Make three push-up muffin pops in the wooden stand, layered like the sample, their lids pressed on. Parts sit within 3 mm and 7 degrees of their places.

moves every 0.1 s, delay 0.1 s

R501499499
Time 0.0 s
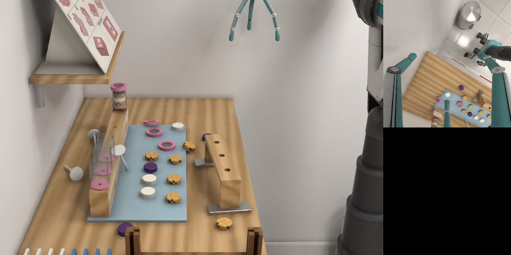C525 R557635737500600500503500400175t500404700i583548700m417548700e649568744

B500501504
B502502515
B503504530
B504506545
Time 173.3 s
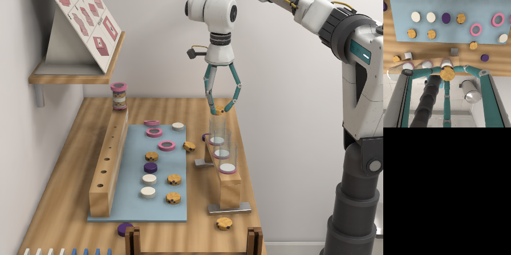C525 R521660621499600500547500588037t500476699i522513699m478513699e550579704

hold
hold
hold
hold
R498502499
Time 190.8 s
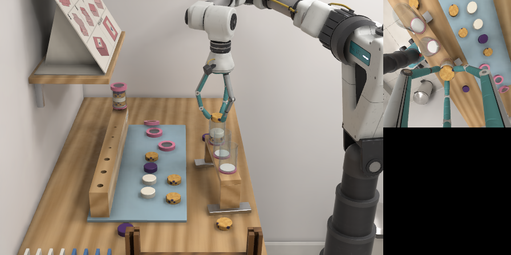C525 R520665621500600500447500585040t500473699i522513699m477513699e549586704

Rt500496500i504502500m496502500
Ri503502500m497502500
hold
hold
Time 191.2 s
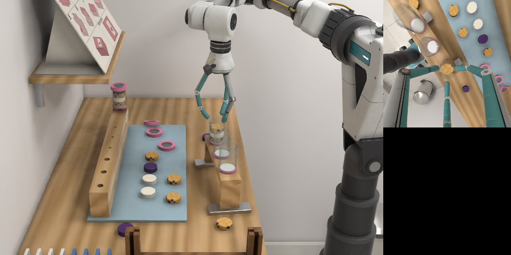C525 R520665621500600500447500585049t500469700i526515699m473515700e549586704

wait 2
R500493499t500497500i503502500m497502500
R497488499
R482492498e497494496
R466501496501500501500
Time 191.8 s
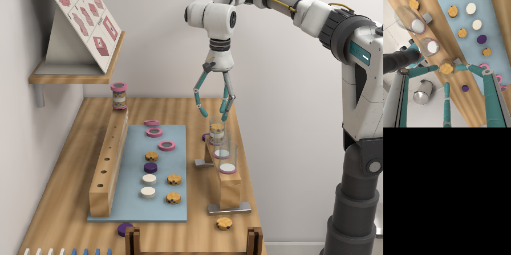C525 R520663621500600500447500585055t500466700i529517699m471517700e549585704

R453515496
R447526495
R446534496501500502500
R446538496501500503500
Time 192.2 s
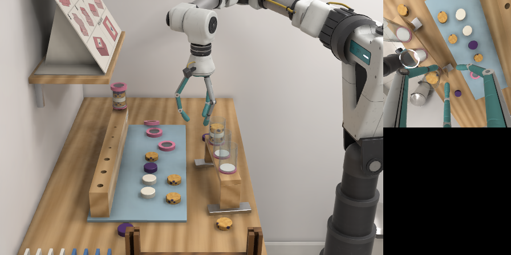C525 R504669620500600501447499585056t500466700i529517699m470517700e544585699

R448540496501500503500
R449542496501500503500e478516478
R451544496501500503500e478516476
R454546497501500503500
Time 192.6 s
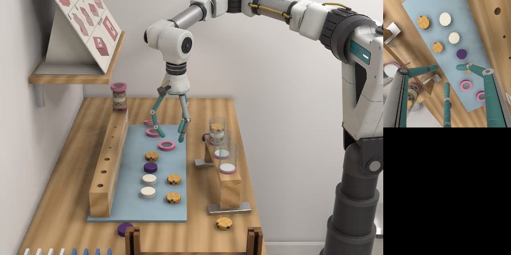C525 R486683619498600502447497585056t500466700i529517699m470517700e535590692

R459546497
R466544497
R476536498500500502500
R487526498
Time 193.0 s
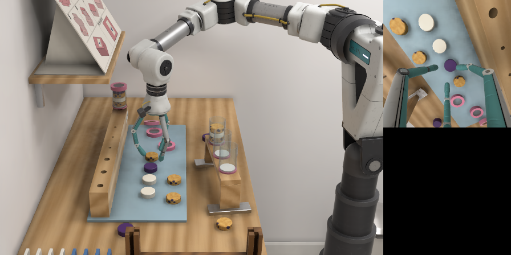C525 R472698618496600503447496585056t500466700i529517699m470517700e528596683

R495514499500500502500
hold
hold
hold
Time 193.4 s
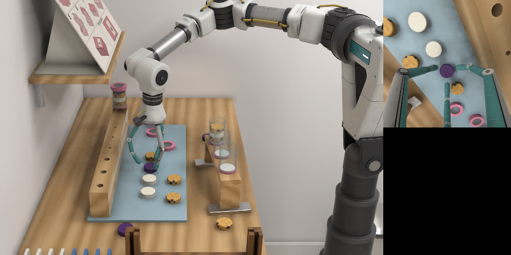C525 R469704618495600503447495585056t500466700i529517699m470517700e526600680

R502503499t500502500i499499500m502499500
R502507499i497498499m503498499
R502511499i499499500m502499500
R502511499
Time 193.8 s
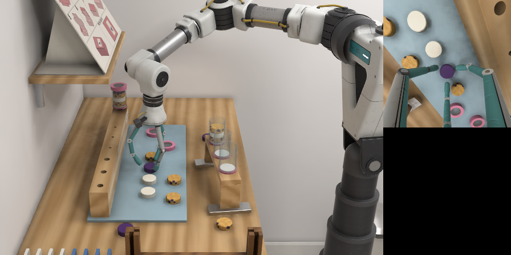C525 R469705618495600503447495585053t500467700i528516699m472516699e526601680

R501508500
R501503500
hold
Rt500503500i498499500m502499500
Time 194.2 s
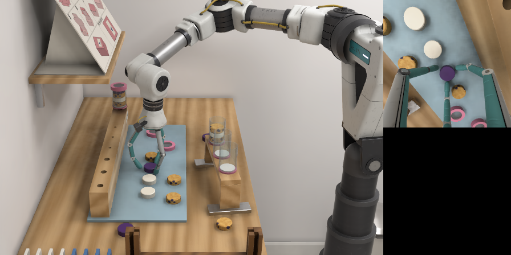C525 R469708618495600503447495585052t500468700i528516699m472516699e526602680

Rt500505500i493496500m504497500
Rt500505500i496498500
Rt500505500i496498500m504497500
Rt500505500i496498500m504498500
Rt500502499i497498499m503499499
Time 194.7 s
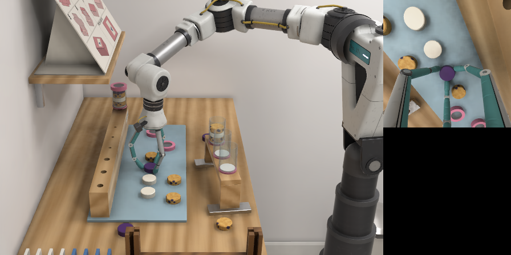C525 R469708618495600503447495585041t500474700i523514699m476513699e526602680

Rt500501499i497498499m503499499
hold
Rm502499500
Rt500502500
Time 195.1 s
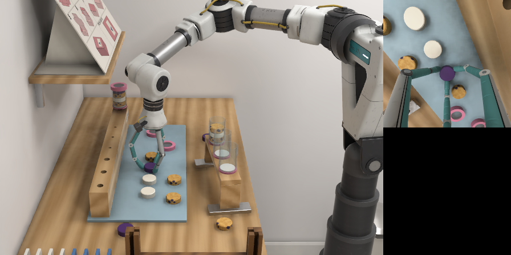C525 R469708618495600503447495585038t500475699i522513699m478513699e526602680

hold
hold
R502493499
R504485499t500501500m502498499
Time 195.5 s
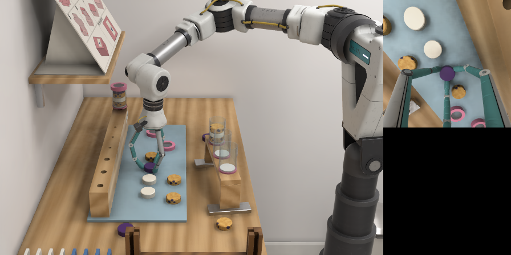C525 R469708618495600503447495585038t500475699i522513699m478513699e526602680

R512473500
R522463501e510480516
R532455501i498499500m502499500
R538450502
